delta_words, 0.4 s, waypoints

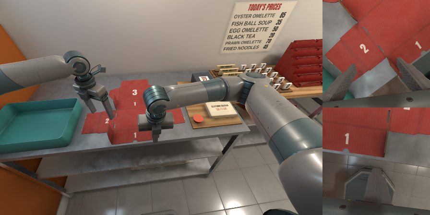R -27 544 324, -4 100 7, 99 3 13, 0. L -283 494 436, 4 100 -1, 92 -4 -40, 100. Base. Head -7 46. Camera 1428, 0 72 69, 100 0 0

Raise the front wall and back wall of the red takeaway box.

R left 103 down 10 near 11 tipaway 3 tipright 1 open 1 L right 2 up 2 away 80 tipaway 1 cw 28 tipleft 1 B500500500
